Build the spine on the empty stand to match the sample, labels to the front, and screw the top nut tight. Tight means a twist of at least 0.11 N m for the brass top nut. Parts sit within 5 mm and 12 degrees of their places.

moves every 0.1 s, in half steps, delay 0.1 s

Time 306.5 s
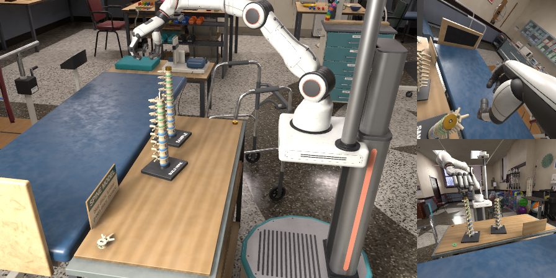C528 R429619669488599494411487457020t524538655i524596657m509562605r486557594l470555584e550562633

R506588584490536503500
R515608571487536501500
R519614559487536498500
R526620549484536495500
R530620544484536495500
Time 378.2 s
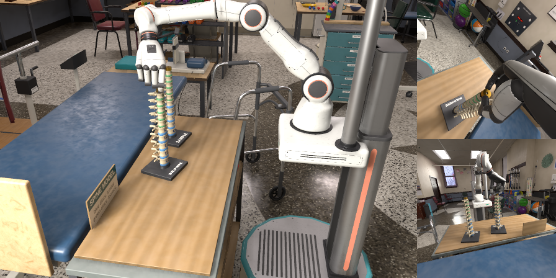C528 R452628596500600500518500402008t525545654i526586656m509562593r486558583l470558575e543559608

R504498501500502500500
R503498502500510500500m500502498r499502498l500501498
R503498502500522500500
R503498502499538502500
R503498502499552502500r500502499
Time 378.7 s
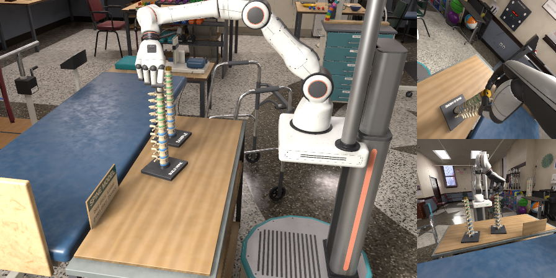C528 R452628596501600500506500400009t524545654i526586656m509564589r486560580l469560572e545557608

R503500502499568502500
R503500502499580502500
R505500504500588503500
R505500504502588501500
R505500504500582503500
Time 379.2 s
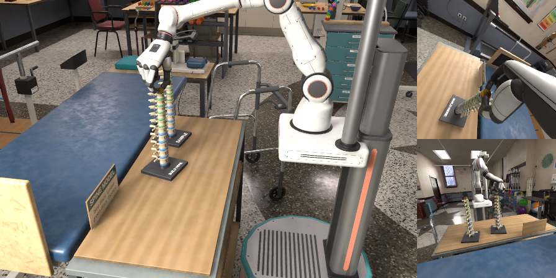C528 R452628596502600500441501419009t524545654i526586656m509564589r486561579l469560572e563543605

R505500504500574503500
R505500504500564503500
R506500502503558502500
R506502502503554502500
R506502502502550501500
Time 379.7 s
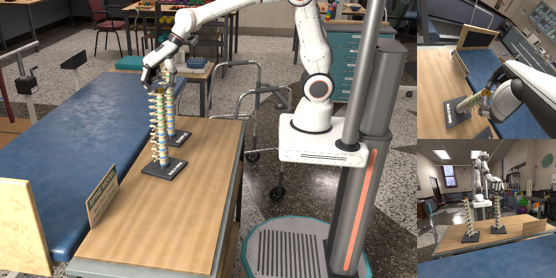C528 R452628597501600500405501470009t525545654i526586656m509564589r486561579l469560572e580535599

R506502502502546501500
R506502502502542501500
R506502502500542500500
R504502501501542498500
R506502499501544498500
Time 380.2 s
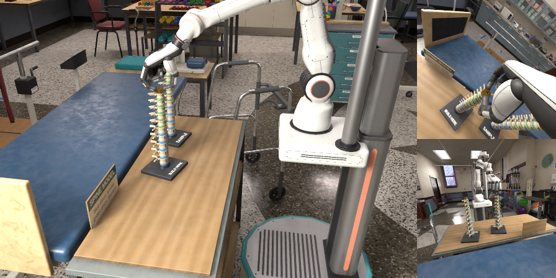C528 R452628597500600499401500515009t525545654i526586656m509564589r486561579l469560572e585534596

R507502500501548498500
R507502500501554498500
R507502500502562497500
R507502500504572498500
R506502499504582498500
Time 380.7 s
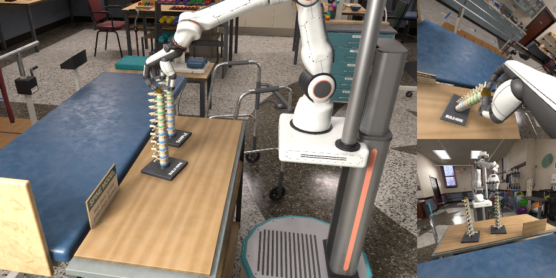C528 R452628597500600499424501565009t525545654i526586656m509564589r486561579l469560572e581535592

R506502499501588498500
R506502499501592498500
R506502499502592497500
R504502501501590496500
R503500500501586496500
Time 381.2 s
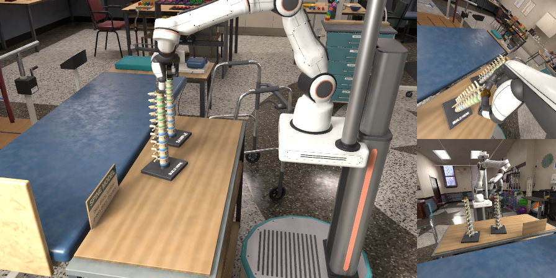C528 R453628596499600500489500599009t525545654i526586656m509564589r486561579l469560572e565542587

R503500500501584496500
R503500500501574496500
R504500501500562497500i501491496
R503500500498548499500t501504498i500496498
R503500500498532499500t500499500i501500500
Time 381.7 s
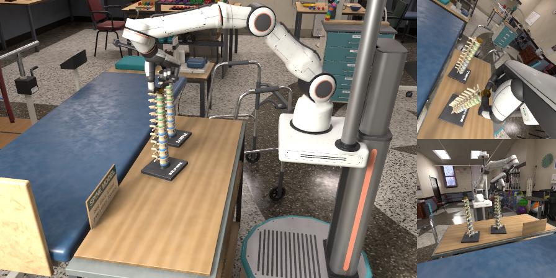C528 R453628596499600500554500584010t525544654i526586656m509564589r486561579l469560572e544558583

R503500500500518497500i500501500
Rt500499500i500502500
Rt500498500
R503500502500500500500t500496500i500503500
Rt500493500i499508499m500498506r500499502l500499502
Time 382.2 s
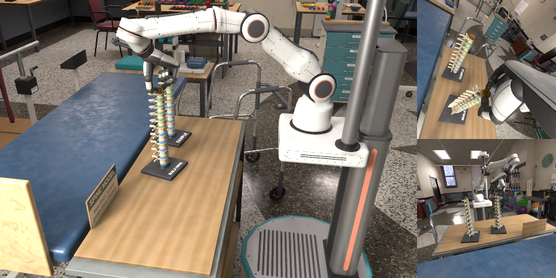C528 R453628596500600500563500577014t524541654i526589656m509564589r486561579l469560572e538563584

R503498502t499496501i498508500m500499508r500497509l501497508
Ri498504500m500500508r500498506l501498505
Rm500500508r500496506l501498507
R503498502500492500500m500499507r500497505l501499506
R503498502500478500500m499499506
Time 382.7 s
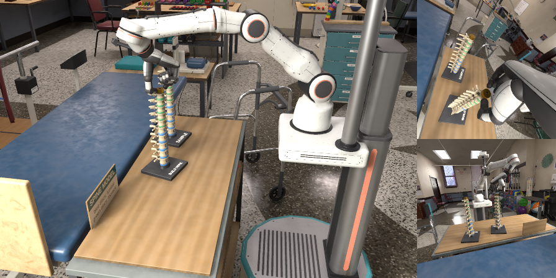C528 R453628596501600500562499579021t524537655i524596656m509562602r486556589l470556582e539562584

R503498502499460502500r500500503
R503498502499440502500r500501502
R505498504499426502500r500501502
R503496502499420502500r500501502
R503496502499416504500
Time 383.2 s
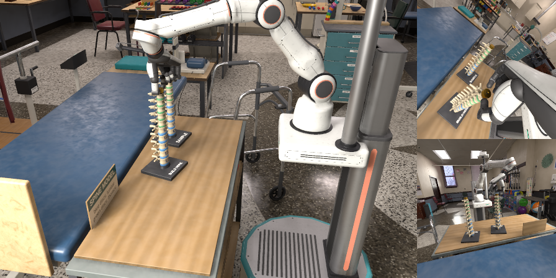C528 R453629596501600500517500599021t524537655i524596656m508562605r486556593l470556584e550552584

R502498504499412504500
R503498502499412504500l500499501
R503496502499410504500
R503496502499412504500
R502496504498418503500
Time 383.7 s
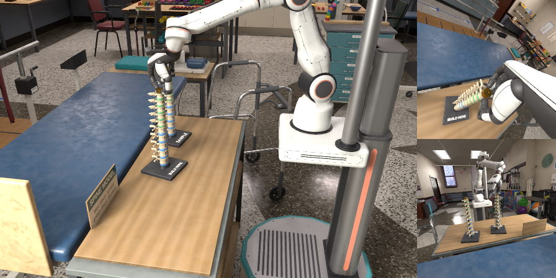C528 R453629596502600501439501579021t524537655i524596656m508562605r486557594l470555585e573538589

R500496503498426503500
R500494503498436506500
R502496504498444503500
R502496504498450503500
R499496504498454503500
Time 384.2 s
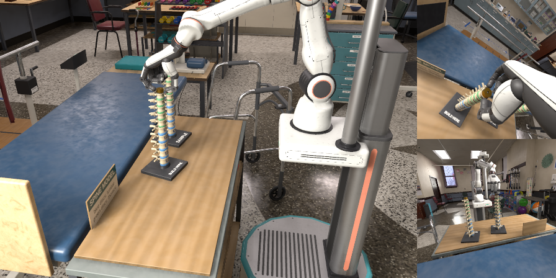C528 R453629597502600501404501528021t524537655i524596656m508562605r486557594l470555585e585534595

R500496503498456503500
R500496503499458502500
R500496503499458502500
R500496503499458502500
R500498503497454500500
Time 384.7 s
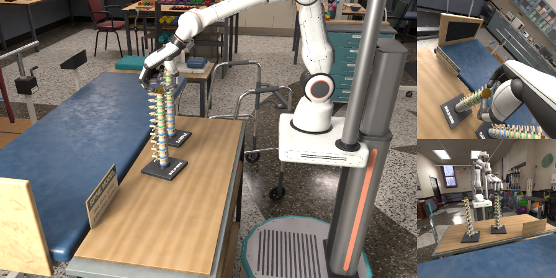C528 R452629597500600501402501483021t524537655i524596656m508562605r486557594l470555585e583534597

R502498501497452500500
R499498502497448500500
R500498500497442500500
R500498500497436500500
R500496500497428500500
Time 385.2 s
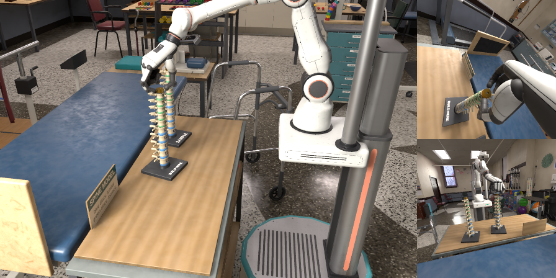C528 R452629596500600501423501436021t524537655i524596656m508562605r486557594l470555585e573538602

R502498501498420499500
R502498501498414499500
R501498498498412499500
R503498500498414499500
R503500500498426496500t501505499i501495500
